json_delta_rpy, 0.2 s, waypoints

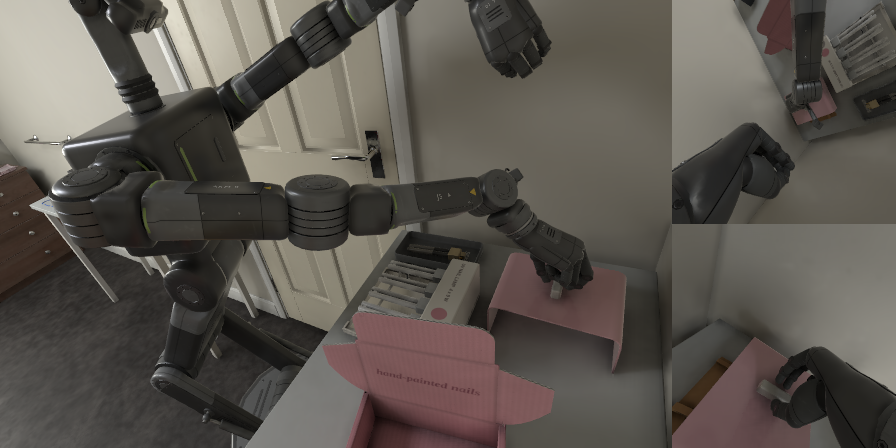R 712 -67 897, 10 3 -99, 91 -42 8, 22, tips 15 28 125, 24 65 125, 6 65 126, -10 40 66, -21 39 59. L 647 49 1258, 45 57 -69, -13 80 58, 0, tips 10 -43 121, 21 -48 125, 3 -51 126, -12 -51 122, -27 -53 110. Base. Camera 494 -619 1431, -25 81 -54, 96 16 -22

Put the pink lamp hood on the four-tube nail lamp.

{"right": {"position": {"x": 0.1, "y": 0.3, "z": -9.8}, "rotation": {"roll": 0.0, "pitch": -0.1, "yaw": 0.0}, "grip": 0.14, "thumb": {"thumb_x": 0.0, "thumb_y": 5.0, "thumb_z": 0.0}, "index": {"index_x": 0.0, "index_y": -5.0, "index_z": 0.0}, "middle": {"middle_x": 0.0, "middle_y": -6.0, "middle_z": 0.0}, "ring": {"ring_x": 0.0, "ring_y": 0.0, "ring_z": -0.5}, "little": {"little_x": 0.3, "little_y": -0.1, "little_z": 0.0}}, "left": {"position": {"x": 0.0, "y": 0.0, "z": 0.1}, "thumb": {"thumb_x": -0.4, "thumb_y": -0.2, "thumb_z": 0.0}, "index": {"index_x": -0.2, "index_y": 1.4, "index_z": -0.1}, "middle": {"middle_x": 0.1, "middle_y": 1.4, "middle_z": -0.9}, "little": {"little_x": 0.1, "little_y": 0.0, "little_z": 0.0}}, "base": {"forward": -0.1, "left": 0.0, "turn_left": 0.0}}
